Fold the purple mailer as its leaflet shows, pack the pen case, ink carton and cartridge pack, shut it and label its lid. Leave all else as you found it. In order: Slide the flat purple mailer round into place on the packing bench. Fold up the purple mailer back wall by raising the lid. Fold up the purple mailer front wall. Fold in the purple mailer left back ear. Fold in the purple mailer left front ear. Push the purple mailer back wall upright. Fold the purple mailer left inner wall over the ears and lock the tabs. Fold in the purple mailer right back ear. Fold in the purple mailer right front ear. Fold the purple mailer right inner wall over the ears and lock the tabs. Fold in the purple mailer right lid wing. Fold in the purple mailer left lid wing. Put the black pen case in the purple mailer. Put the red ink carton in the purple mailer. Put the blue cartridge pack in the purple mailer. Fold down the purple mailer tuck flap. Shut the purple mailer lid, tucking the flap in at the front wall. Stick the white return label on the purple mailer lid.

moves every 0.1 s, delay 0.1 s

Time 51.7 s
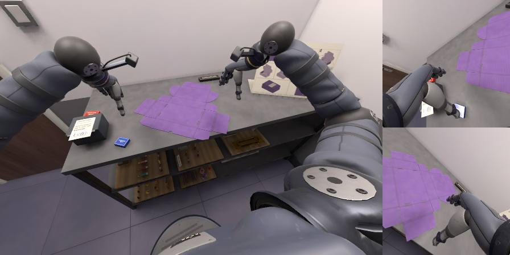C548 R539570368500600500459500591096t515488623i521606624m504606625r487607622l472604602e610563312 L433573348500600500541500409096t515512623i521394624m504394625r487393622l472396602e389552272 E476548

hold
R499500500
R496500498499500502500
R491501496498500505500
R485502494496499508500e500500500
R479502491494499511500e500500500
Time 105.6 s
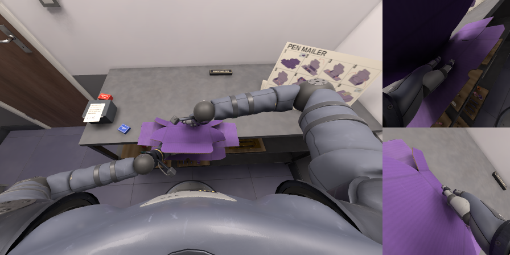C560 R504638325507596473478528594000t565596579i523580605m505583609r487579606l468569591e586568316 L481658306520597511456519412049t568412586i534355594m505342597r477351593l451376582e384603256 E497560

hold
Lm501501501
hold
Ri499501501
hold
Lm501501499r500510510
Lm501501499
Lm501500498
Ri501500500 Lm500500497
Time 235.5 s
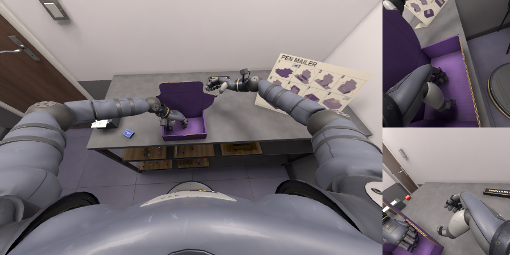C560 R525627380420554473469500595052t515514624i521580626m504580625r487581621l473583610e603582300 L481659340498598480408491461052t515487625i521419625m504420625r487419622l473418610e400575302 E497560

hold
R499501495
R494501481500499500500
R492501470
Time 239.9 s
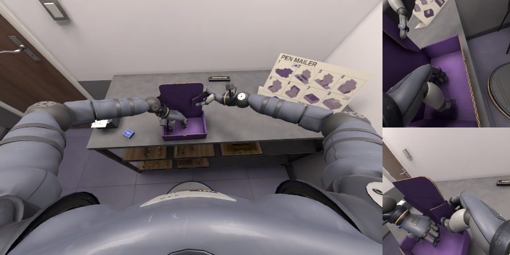C560 R507626361417552479475499597011t514537623i521563625m504562624r487560622l472561609e609579296 L481658340498598480408490461053t515487625i521419625m504419625r487419622l473418610e400575303 E497560

R514501501500494499500t501486500i500511500m500511500r500513500l499514501
R520501503500497499500t501489501i500506500m500507500r500507500l500507500
R526501504t501482501i500512500m500511501r500510500l500511500 Lm498486503
R528500504t501489501i500507500r500509500l501509500
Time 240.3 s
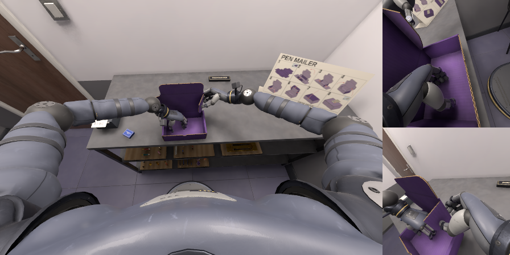C560 R514626360420554473468500595031t515525623i521571625m504571624r487570622l472571609e611581293 L481658340498598480408490461053t515487625i521419625m504419625r487419622l473418610e400575302 E497560

R518501503
R507502503
hold
R499501502
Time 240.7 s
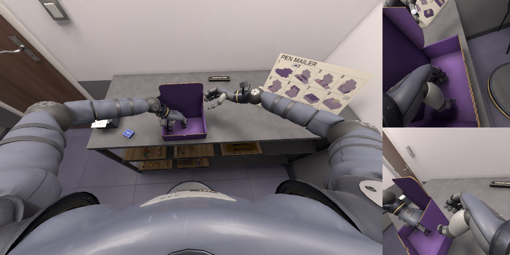C560 R521626361420553473468500595047t515516624i521578625m504577625r487578622l473580609e613581290 L481658340498598480408490461052t515487625i521419625m504419625r487419622l473418610e399575303 E497560

hold
hold
L499498495m499486503
R501501501500499500500m500501500 L499485490500499502500e492483501
R504501498501497498500 L501468488504498502500m500492501
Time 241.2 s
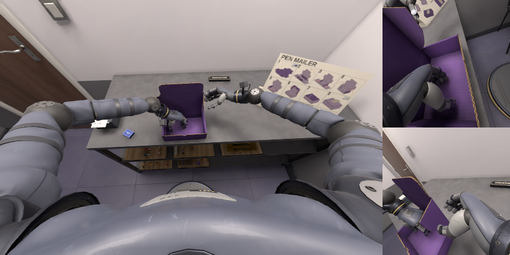C560 R521626361420553473468500595048t515515624i521578625m504577625r487578622l473580609e613581290 L480658339498598480408490461055t515487625i521419625m503414627r487419622l473418610e399574302 E497560

R509500493503494495500t500499500i500501500m500502500r500501500l500501500 L499454488507497501500m501508498
R513498488505491491500m500501500 L491455487506496499500m501512498
R516499486506488488500t500498500i500502500m500502500r500502500l500502500e509482500 L480463489504496497500m501511498
R516500486506487487500m500501500e508481501 L465475493500496495500
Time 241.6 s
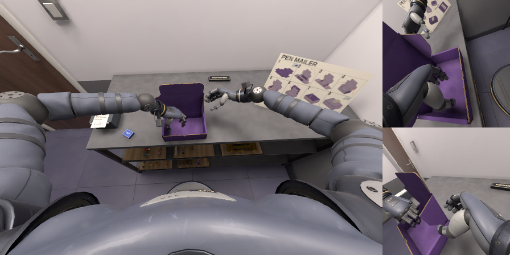C560 R524627358427560469460499592049t515515624i521579625m504579625r487579622l473581609e615579289 L479641334498599488410493456055t515487625i521419625m504414627r487419622l473418610e390563299 E497560

R514501484506487487500 L454483497496496494500
R510502480507489487500 L452487499494496493500
R506503476508490487500 L455489500493495492500
R502504474509491487500 L465493502492493491500
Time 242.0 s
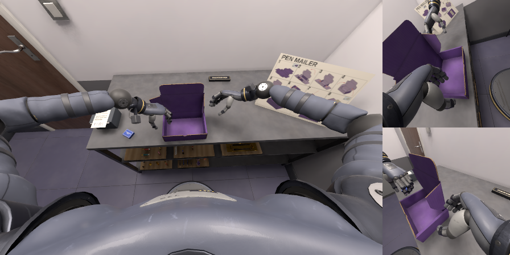C560 R531628350446576464444500583052t515514624i521580625m504580625r487580622l473582609e619571288 L462632332507599485413499451053t515487625i521419625m504419626r487419622l473418610e376558284 E497560

R499505472510491486500 L475496505491491490500
R498506472510491486500 L479498508490490490500
R497506472510491486500 L480498510489489490500
R495505473509491486500 L482498511490489490500
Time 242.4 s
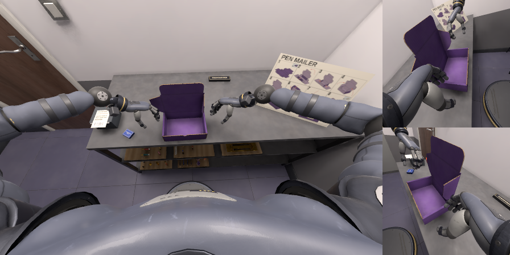C560 R532630339468590470433501574052t515514624i521580625m504580625r487580622l473582609e622566286 L449630333524594474420504440053t515487625i521419625m504419626r487419622l473418610e370560275 E497560

R489504476508492486500 L484499511491488490500e498503495
R473504480506495487500 L486499512492487491500
R458504484503500487500e471509535 L488500513492486492500
R448503489501502488500e455512545 L489501514492485492500
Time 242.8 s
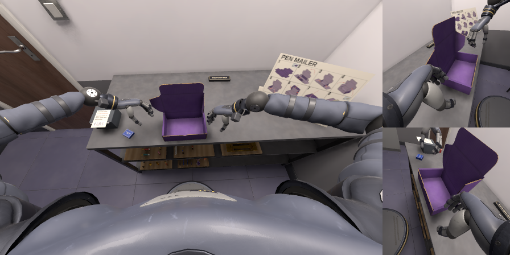C560 R527633328490597479426507567052t515514624i521580625m504580625r487580622l473582609e620565289 L443628338542585468433506426053t515487625i521419625m504419626r487419622l473418610e369562273 E497560

R445502493500503488500t500501500r500499500l500499500e446513546 L489501514493485492500
R450504499498502488500t500506500i500497501m500498500e441510542 L490500514493486492500
R458506506494502488500t500504500m500497500r500496500l500498500 L491500514493486492500
R468510515490501488500t500505500i500497500m500498500l499497500 L492501517494485492500
